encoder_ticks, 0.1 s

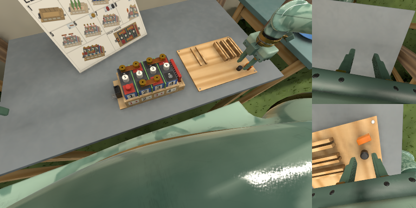R joints 101 92 -116 101 109 -82 -56, 346 -536 41, 0 0 -100, -100 0 0, 37. L joints 91 80 -80 124 129 -115 74, 373 368 174, 0 0 -100, 13 99 0, 42. Torso joints 344. Base. Head -20 68. Camera 118 -20 497, 36 -13 -92, -34 -94 0
3194,3095,733,3198,3289,1116,1407,37,3082,2959,1134,3454,3521,738,2890,42,344,0,0,2048,1820,2816

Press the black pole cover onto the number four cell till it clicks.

3167,3078,716,3184,3267,1173,1390,37,3082,2959,1134,3454,3521,738,2889,42,344,0,0,2048,1821,2816
